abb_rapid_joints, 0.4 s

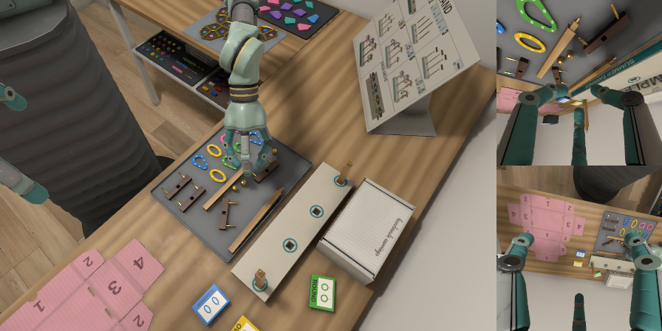R joints 106 10 -84 91 -116 122 132, 452 23 436, 0 0 -100, 0 100 0, 142, tips 0 -82 147, 71 41 147, -71 41 147. L joints -5 59 -13 118 71 -66 -43, 428 348 111, 50 -26 -83, 10 96 -25, 41, tips 0 29 147, 24 -14 146, -24 -14 146. Torso joints 495. Base. Camera 742 191 690, -46 23 -86, 50 87 -3
T_ROB_R: MoveAbsJ [106.2,9.7,-83.7,91.5,-115.7,121.8,131.9], vmax, fine, tool0;
T_ROB_R: g_MoveTo 142.1;
T_ROB_R: Set_thumb [0.0,-81.8,146.7];
T_ROB_R: Set_index [70.7,40.8,146.7];
T_ROB_R: Set_middle [-70.7,40.8,146.7];
T_ROB_L: MoveAbsJ [-4.5,58.9,-12.7,117.8,70.8,-65.7,-43.4], vmax, fine, tool0;
T_ROB_L: g_MoveTo 40.6;
T_ROB_L: Set_thumb [0.0,28.6,146.6];
T_ROB_L: Set_index [24.4,-14.0,146.2];
T_ROB_L: Set_middle [-24.4,-14.1,146.1];
Set_torso [495.2];
Set_base [0.0,0.0,0.0];

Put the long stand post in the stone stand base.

T_ROB_R: MoveAbsJ [106.3,9.7,-83.7,91.4,-115.6,121.9,131.8], vmax, fine, tool0;
T_ROB_L: MoveAbsJ [2.6,61.9,-20.8,119.2,75.1,-73.8,-54.9], vmax, fine, tool0;
T_ROB_L: g_MoveTo 40.7;
T_ROB_L: Set_index [24.4,-14.1,146.2];
T_ROB_L: Set_middle [-24.5,-14.2,146.1];
Set_base [0.1,-0.1,0.0];
